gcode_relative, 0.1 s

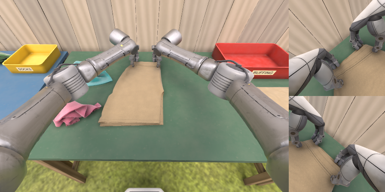R 873 -77 26, -2 9 -100, 98 20 0, 43, tips 14 21 134, 25 80 135, 6 80 135, -11 81 132. L 875 63 28, -2 -9 -100, -97 23 0, 43, tips 14 -21 134, 25 -80 135, 6 -81 135, -12 -81 132. Base. Head 0 49. Camera 136 0 543, 66 0 -75, 0 -100 0

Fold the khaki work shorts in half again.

T1 G91 G1 X0.0 Y1.1 Z-1.4
T2 G91 G1 X0.0 Y0.0 Z-1.6 A0.0 B0.0 C0.0 S43.0
